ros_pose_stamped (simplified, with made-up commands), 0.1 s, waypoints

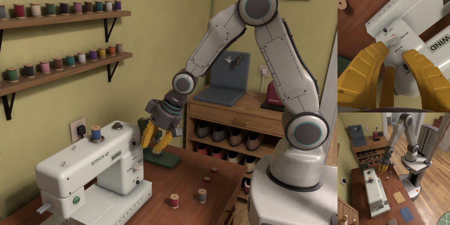R 492 48 247, 43 5 -90, 45 85 26, 28. Camera 158 804 702, 31 -87 -38, -94 -34 1
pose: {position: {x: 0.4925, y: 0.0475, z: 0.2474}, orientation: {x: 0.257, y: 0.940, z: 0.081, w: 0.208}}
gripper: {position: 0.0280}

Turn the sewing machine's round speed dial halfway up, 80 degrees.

pose: {position: {x: 0.4852, y: 0.0419, z: 0.1668}, orientation: {x: 0.289, y: 0.884, z: 0.149, w: 0.337}}
gripper: {position: 0.0263}
